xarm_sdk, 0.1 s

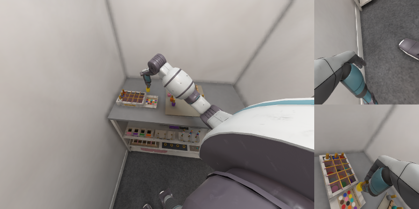R 705 -325 1027, 1 -1 -100, 100 -6 1, 1, tips 21 44 153, 24 74 154, 9 56 79. L 78 366 272, -48 25 -84, -85 9 51, 119, tips 22 14 152, 30 -130 154, 6 -130 154. Base. Head -32 49. Camera 103 -41 1540, 56 -35 -75, -52 -85 0
right.set_servo_cartesian([705.0, -325.0, 1027.4, 179.5, 0.4, 86.3])
right.set_gripper_position(8)
right.move_thumb(21.2, 43.7, 153.2)
right.move_index(23.8, 74.5, 154.5)
right.move_middle(8.8, 56.1, 78.6)
left.set_servo_cartesian([77.8, 365.6, 272.0, 148.8, 9.6, -102.0])
left.set_gripper_position(850)
left.move_thumb(21.5, 13.6, 151.9)
left.move_index(29.9, -129.7, 153.6)
left.move_middle(5.8, -130.2, 154.5)
base.move(0.0, 0.0, 0.0)
head.move(-31.5, 48.6)

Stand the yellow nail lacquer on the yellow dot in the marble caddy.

right.set_servo_cartesian([743.4, -286.2, 1026.2, 179.0, 0.0, 89.1])
right.set_gripper_position(0)
right.move_thumb(22.2, 56.0, 149.6)
right.move_index(25.7, 62.4, 150.8)
right.move_middle(8.8, 56.2, 78.7)
left.set_servo_cartesian([77.9, 365.6, 272.0, 148.8, 9.6, -102.0])
left.move_index(29.9, -129.6, 153.6)
left.move_middle(5.8, -130.1, 154.5)
base.move(-0.1, -0.1, 0.0)
